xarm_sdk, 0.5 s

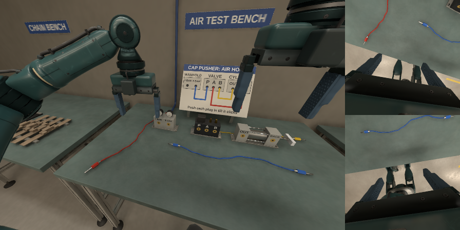R 332 -135 373, 1 0 -100, -4 -100 0, 107. L 420 171 283, 1 0 -100, 3 -100 0, 107. Base. Camera 118 15 471, 84 14 -52, 16 -99 0
right.set_servo_cartesian([332.0, -134.7, 372.8, -180.0, -0.7, -2.0])
right.set_gripper_position(823)
left.set_servo_cartesian([420.0, 170.7, 283.3, -179.9, -0.5, 1.7])
left.set_gripper_position(823)
base.move(0.0, 0.0, 0.0)

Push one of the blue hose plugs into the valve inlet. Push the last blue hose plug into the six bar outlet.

right.set_servo_cartesian([365.6, -202.0, 315.1, -180.5, -6.5, -20.6])
right.set_gripper_position(692)
left.set_servo_cartesian([446.6, 150.2, 243.7, -179.9, -6.3, 17.1])
left.set_gripper_position(692)
base.move(0.0, -0.1, 0.0)
